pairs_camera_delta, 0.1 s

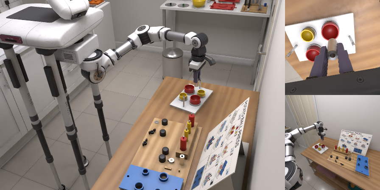R 290 -84 1438, 6 81 59, -53 52 -66, 19. Base. Camera 967, -6 -81 -58

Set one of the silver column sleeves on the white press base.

position x=+20 y=-33 z=+55 rotation rx=+0.0 ry=-3.3 rz=-2.3 grip=-10 | base forward=+0 left=+0 turn_left=+0.0
